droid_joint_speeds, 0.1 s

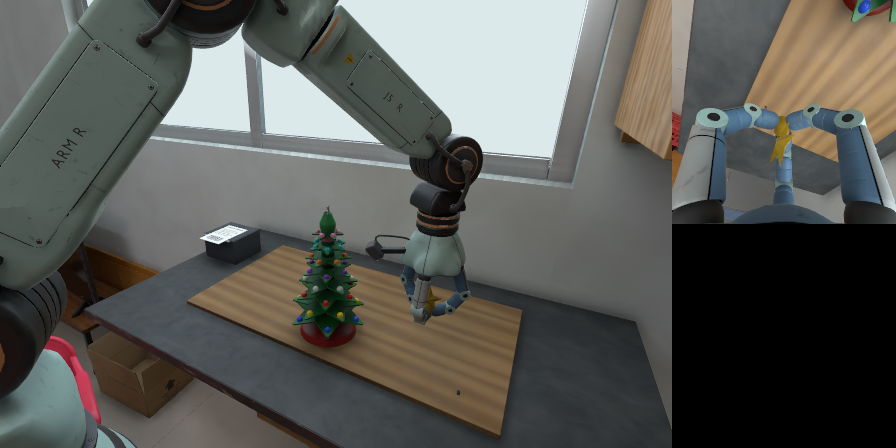R joints 29 25 96 5 52 -40, 440 -247 135, 0 0 -100, 99 14 0, 9, tips 0 -14 131, 10 5 132, -11 6 131. Torso joints 278. Base. Camera -35 -435 482, 73 58 -36, 62 -78 0

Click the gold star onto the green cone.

[-0.27, -0.42, 0.13, -0.05, 0.27, 0.31, 1.00, 0.000, 0.010, -0.010, -0.009, 0.000, -0.010, 0.001, -0.010, -0.010, 0.000, 0.000, 0.000, 0.00]
